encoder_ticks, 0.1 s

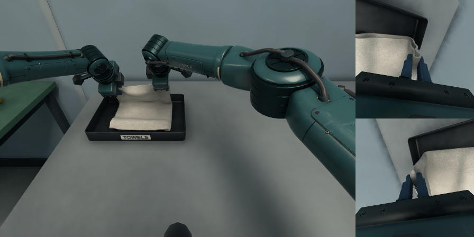R joints 97 -10 -107 40 -102 60 -33, 691 54 932, 61 0 -79, -79 -1 -61, 11. L joints 101 31 -115 70 79 -48 -42, 698 227 904, 60 0 -80, 80 1 60, 12. Torso joints 316. Base. Head 0 40. Camera 114 0 1253, 77 0 -64, 0 -100 0
3156,1934,826,2503,890,2735,1675,11,3201,2406,742,2841,2943,1507,1572,12,316,0,0,2048,2048,2504

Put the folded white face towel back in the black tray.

3143,1945,820,2533,889,2739,1694,9,3200,2405,714,2848,2958,1520,1579,9,316,0,0,2048,2048,2504
